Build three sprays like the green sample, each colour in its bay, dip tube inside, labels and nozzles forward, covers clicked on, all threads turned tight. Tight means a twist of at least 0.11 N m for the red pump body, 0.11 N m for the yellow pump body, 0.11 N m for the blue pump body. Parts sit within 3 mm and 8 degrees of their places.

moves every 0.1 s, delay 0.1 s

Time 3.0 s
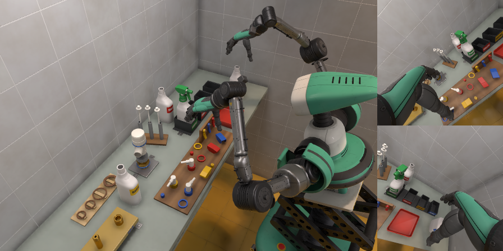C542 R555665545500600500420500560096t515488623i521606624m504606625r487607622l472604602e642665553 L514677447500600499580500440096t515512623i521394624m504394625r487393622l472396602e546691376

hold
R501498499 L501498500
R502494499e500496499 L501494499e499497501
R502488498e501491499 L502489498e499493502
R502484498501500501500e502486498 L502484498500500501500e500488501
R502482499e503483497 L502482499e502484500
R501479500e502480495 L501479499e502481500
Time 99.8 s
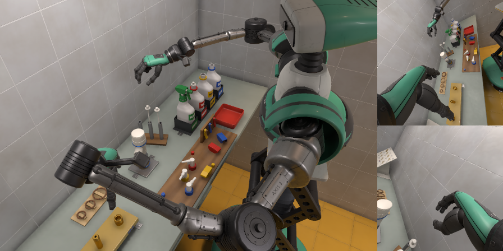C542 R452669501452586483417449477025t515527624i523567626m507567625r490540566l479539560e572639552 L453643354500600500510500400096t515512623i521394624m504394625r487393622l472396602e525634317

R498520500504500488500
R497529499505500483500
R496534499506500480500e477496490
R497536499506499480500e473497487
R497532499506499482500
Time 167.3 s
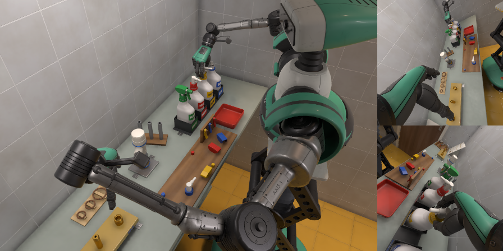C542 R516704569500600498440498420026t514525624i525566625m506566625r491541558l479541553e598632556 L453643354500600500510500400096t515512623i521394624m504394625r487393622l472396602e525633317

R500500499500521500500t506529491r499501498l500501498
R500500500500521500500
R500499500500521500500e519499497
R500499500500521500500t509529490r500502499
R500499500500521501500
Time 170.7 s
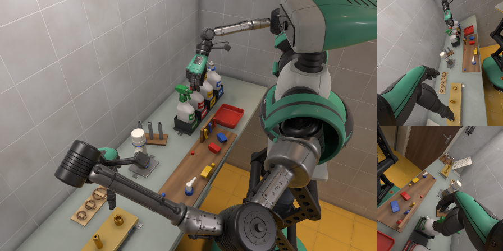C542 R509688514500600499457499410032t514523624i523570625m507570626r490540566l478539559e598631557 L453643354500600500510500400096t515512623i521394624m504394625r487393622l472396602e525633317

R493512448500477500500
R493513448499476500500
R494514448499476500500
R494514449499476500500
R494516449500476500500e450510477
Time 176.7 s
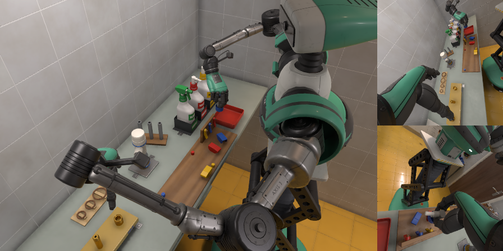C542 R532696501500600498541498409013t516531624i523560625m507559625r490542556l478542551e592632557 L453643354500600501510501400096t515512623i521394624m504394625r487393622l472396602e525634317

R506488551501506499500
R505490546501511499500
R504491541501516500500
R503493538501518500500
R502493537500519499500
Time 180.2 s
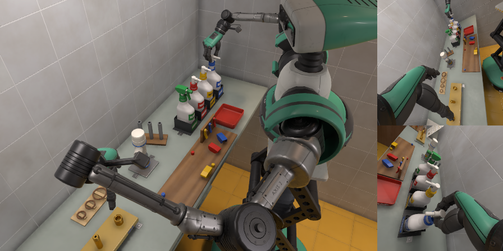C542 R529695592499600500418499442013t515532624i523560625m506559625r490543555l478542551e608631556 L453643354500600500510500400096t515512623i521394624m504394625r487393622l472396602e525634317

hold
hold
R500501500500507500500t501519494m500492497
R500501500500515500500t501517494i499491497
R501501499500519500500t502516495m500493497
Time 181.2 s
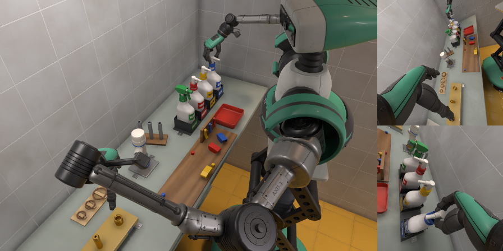C542 R529697592499600501406499467015t512530624i524560625m506560625r490543555l478542551e616630554 L453643354500600500510500400096t515512623i521394624m504394625r487393622l472396602e525634317

Rt501498500i500503500m500503500
Rt501495500i500506500m500507500r500499501l500499501
Rt501494500i500507500m500508500r500499502l500500503
Rr500499505l500499504
Rt501499500r500499504l501498506
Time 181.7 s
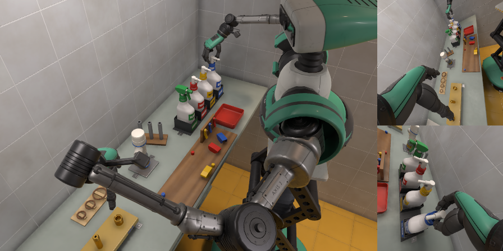C542 R529697592499600500406499467027t514525624i524567625m506567625r490542557l478541552e616630554 L453643354500600500510500400096t515512623i521394624m504394625r487393622l472396602e525634317

Ri500501501r500499506
Rr500499505l500500502
R500498500r500499504l500500502
R500490500r500500502
R500481500r500500501l501499502
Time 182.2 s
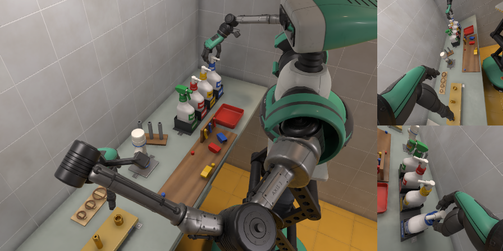C542 R529697592499600500406499467031t515524624i524570626m506569625r490540565l478540558e616630554 L453643354500600500510500400096t515512623i521394624m504394625r487393622l472396602e525634317

R500476500r500500501
R501478500t500502501i500496500m500497500
R504486501t500504501i500494500m500495500
R509495502t500505500i500494500m500495500
R513499503t500506500i500493500m500495500e508503498
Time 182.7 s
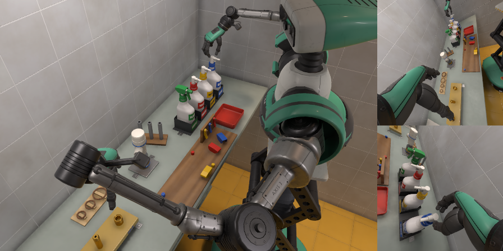C542 R529687592499600501406499467026t515525625i524566626m506567625r490540566l479539560e618629553 L453643354500600500510500400096t515512623i521394624m504394625r487393622l472396602e525634317

R514500503t500506500i500494500m500495500e508504497 Le500499500
R513501502t500505500i500493500m500495500
R512500502t500506500i500493500m500495500
R509507501t500506500i500493500m500495500
R503510501t500506500i500494499m500495500
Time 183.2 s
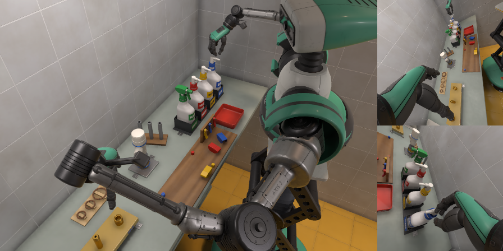C542 R536687593499600501406499467009t515534625i524556626m506559625r490540566l479539560e622630552 L453643354500600500510500400096t515512623i521394624m504394625r487393622l472396602e525633317

R500512501t500506500m500494500
R499512499m500497499
R499508491500499500500t501506498i499497499m500497499r500500499l500500499
R500508483499498499500t501510496i499496498m500497498r500500497l500500498
R496508480499497498500i499496499m500499500l501500497
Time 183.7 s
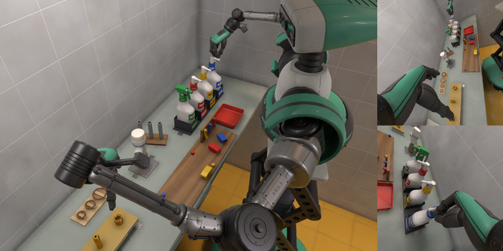C542 R536691592498600501406498466000t515540625i524550625m506550624r490540566l479539560e623630551 L453644354500600501510501400096t515512623i521394624m504394625r487393622l472396602e525633317

R491508482499496498500t500504499i499499500m500503502r500500497
R484505486500496499500r500500497l501500497
R480502489500497499500i499498499
R479499494500497500500m500501500r500501498l500501499
R479499500500497500500l500501499
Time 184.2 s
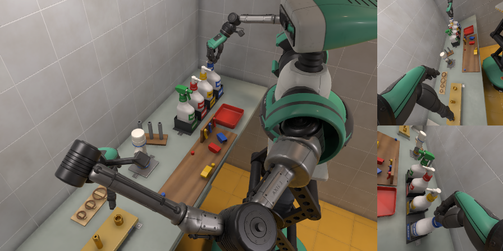C542 R531693584500600500408500461000t515541624i523550625m506551624r490540561l479539555e621630552 L453643354500600500510500400096t515512623i521394624m504394625r487393622l472396602e525633317

R480499506500497500500
R482500512500497500500
R486500517500497500500
R491501519500497500500
R497500520501497500500i500496499
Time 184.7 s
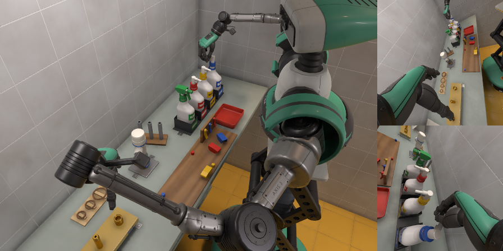C542 R521693588500600500410500456000t515542624i523550625m506552624r491541560l479540554e609630555 L453643354500600500510500400096t515512623i521394624m504394625r487393622l472396602e525633317

R503500521501497500500
R509500519500497500500t501507497i499496498m500497499
R513500517500497500500t501512495i497494497m500495498r499501499l500500499
R517500513500497500500t502513495r499501498l500501498
R518501509500497500500r500501497
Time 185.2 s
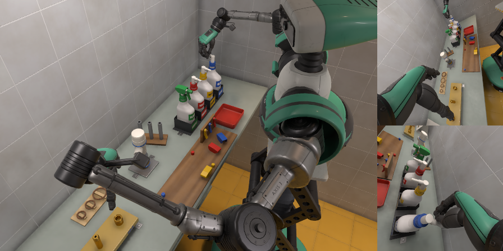C542 R523693598500600500413499451000t515543624i524550625m506551624r490541560l479540554e601631556 L453644354500600500510500400096t515512623i521394624m504394625r487393622l472396602e525633317

R513501504l500501498
R505500501r500501498
Rt501504499i500497499m500499500r500501498l500501498
Rt501501499i500498499m499500500r499501499l500500499
R501500500t500501499m499501500r500500501l501499501
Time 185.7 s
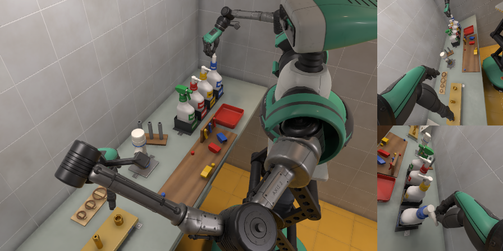C542 R528693600499600500414499448000t515543624i523550625m506551624r490543557l478542551e603631556 L453643354500600500510500400096t515512623i521394624m504394625r487393622l472396602e525633317

R509500498500499500500i500498500r500499503l501499503
R517500496500498500500r500499503
R519500491500497500500i499498499m501499500r500499502l500499502
R518501486500496500500t501505499i498495498m501498500r500500502l500499502
R513500482500496500500t502510497i498495498m500496499r500500501l500500501
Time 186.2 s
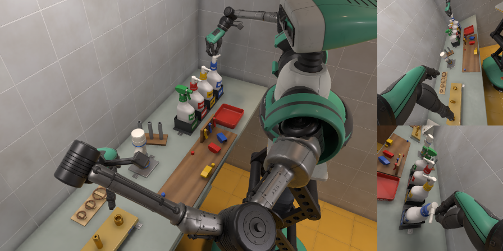C542 R532693599499600500415499447000t515542623i524550626m505552624r490542559l479541553e608630556 L453644354500600500510500400096t515512623i521394624m504394625r487393622l472396602e525633317

R508500480500497500500t502513495i498494497m499495497r500501498l500501499
R501500479500497500500l501501498
R496501475499496499500r500501497
R488502474499495499500r500501498l500501498
R483502479500496499500t500508497i499494498m501505503r499501498
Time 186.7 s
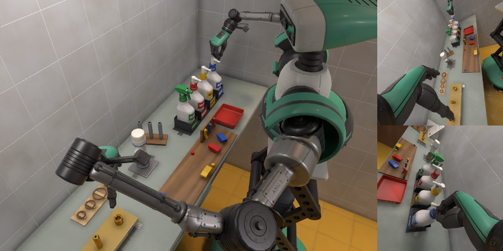C542 R537693590499600500418499442000t516544623i524551625m505543620r490542558l479541553e617629554 L454643355500600500510500400096t515512623i521394624m504394625r487393622l472396602e525633318

R480500488500497500500t499499500i500498499m501507504r499501498l500501498
R479500495500497500500m500507504r500499501l500499500
R479501501500496500500t499499500r500499502l501499502
R480501506500497500500i499498500r500499503l501499503
R482500510500497500500r500499502
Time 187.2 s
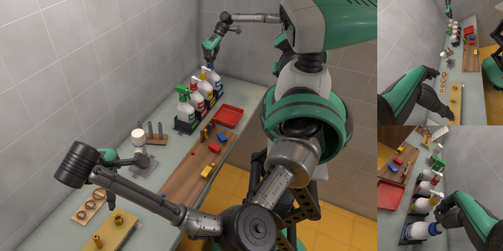C542 R527694584500600500423500437000t516544623i525552625m505546622r490542557l478541552e610630555 L453643354500600500510500400096t515512623i521394624m504394625r487393622l472396602e525633317

R485499514500497500500t499499500r500499502
R490499518500497500500
R495500520500497500500l500499501
R501500521501497500500t500503499i499497499
R507500521501497500500t500507498i498495498m500498499r500500499l500500499
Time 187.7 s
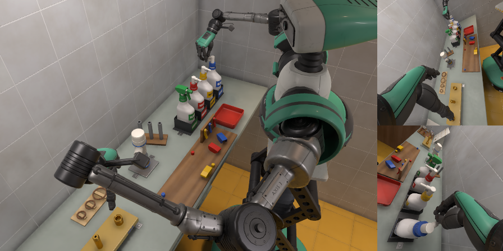C542 R520694591500600499426500432000t516543623i524551626m505551624r490541560l479540554e596632557 L453644354500600500510500400096t515512623i521394624m504394625r487393622l472396602e525633317

R512500518500497500500t501509497i498494497m500496498r500501498
R516501514500497500500t501510496i498493497r500501497l501501498
R519501509501497500500m500495498l501501498
R521501504501497500500t502510496i498493497r500501498l500501498
R522500498500497500500t501507497i498491497m501496498r500501498
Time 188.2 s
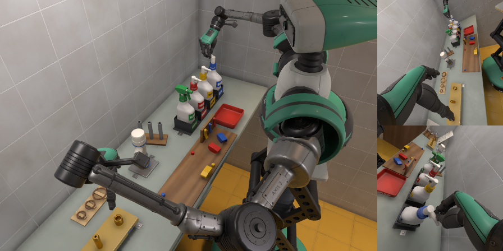C542 R526694600500600500430500428000t515546622i524551625m505551624r490542558l479541552e592633556 L453644354500600500510500400096t515512623i521394624m504394625r487393622l472396602e525633317

R521500493500497500500t501506498i498492497m501497498
R519501487499497499500t501508498i498495498
R515499484500497500500t501510497i497495498m499496498
R507489490500498500500t501511496
R501481497t501510496
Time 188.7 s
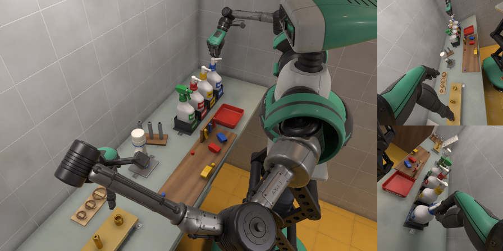C542 R536694596499600500434500425000t515545623i524550625m506550624r490543556l478542551e604631556 L453643354500600500510500400096t515512623i521394624m504394625r487393622l472396602e525633317

R495484499500497500500t501501499i499501499m501503500r500499502l500500501
R493494498500494500500t500484501i502516501m501516501r500499504l501498505
R491499497500492500500t500473502i501524501m501520501r500497507
R492500497500492500500t500474502i500518500m500521501r500498507l501498506
R493499497500492500500t500485500i499512499r500499505
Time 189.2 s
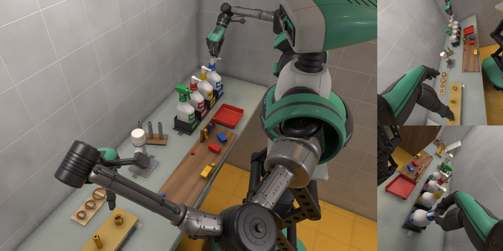C542 R534689594499600500440500420017t515532624i525564627m507564625r490541560l479540555e602631556 L453644354500600500510500400096t515512623i521394624m504394625r487393622l472396602e525633317

R493499497500493500500r500500502l500500502
R493500496500493500500r500500502l500500502
R493500496500492500500l500500501e487498501
R493500496500492500500e486497501
R493499497500493500500
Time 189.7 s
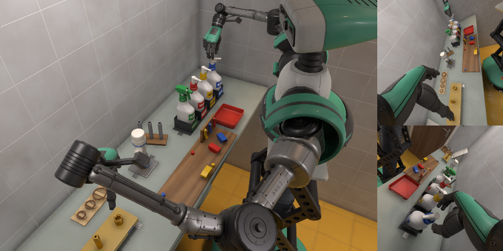C542 R530689592499600500452500412044t515518624i524576626m506576625r490540566l479539560e595631557 L453643354500600500510500400096t515512623i521394624m504394625r487393622l472396602e525633317

R496500498
hold
hold
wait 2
R501505501499494500500
R502512501498488499500
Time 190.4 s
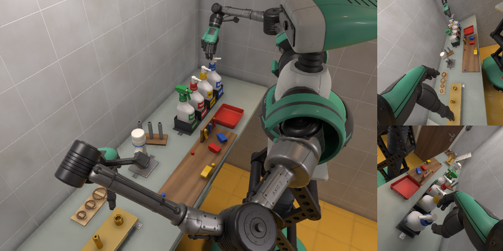C542 R528689592499600500458500409044t515517624i524576626m506576625r490540566l479539560e592631557 L453643354500600500510500400096t515512623i521394624m504394625r487393622l472396602e525633317

R502518501499490499500
R501521500500495500500
R501523500500498500500
R501523500t500503500i500496500m500497500
R501518500t500505500i500494500m500495500
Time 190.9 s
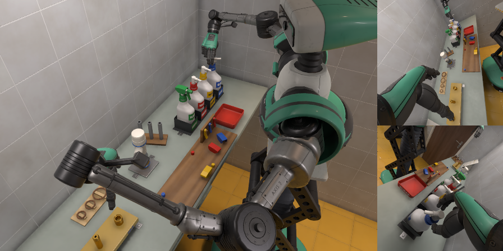C542 R529698592500600498470498405044t515517624i524576626m506576625r490540566l479539560e584634556 L453644354500600500510500400096t515512623i521394624m504394625r487393622l472396602e525633317

R500511500i500494500m500495500
Rt500504500i500494500m500495500
R500501500t500504500i500494500m500495500
Ri500494500m500495500
Rt500499500i500499500m500495500
